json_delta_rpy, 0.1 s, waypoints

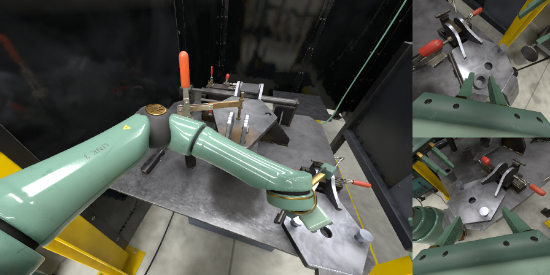R 432 -410 146, 32 66 -68, 90 -44 0, 90. L 436 -190 138, 31 -55 -77, -86 -52 3, 31. Base. Head 17 41. Camera 174 25 564, 72 22 -66, 30 -95 0

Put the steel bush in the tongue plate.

{"right": {"position": {"x": 0.3, "y": 0.3, "z": 0.2}, "rotation": {"roll": 0.0, "pitch": 0.1, "yaw": -0.3}}, "left": {"position": {"x": 11.2, "y": -69.8, "z": -20.0}, "rotation": {"roll": -2.5, "pitch": -3.2, "yaw": -8.7}, "grip": 0.00}, "base": {"forward": 0.0, "left": 0.4, "turn_left": 0.0}, "head": {"pan": -0.1, "tilt": 0.0}}
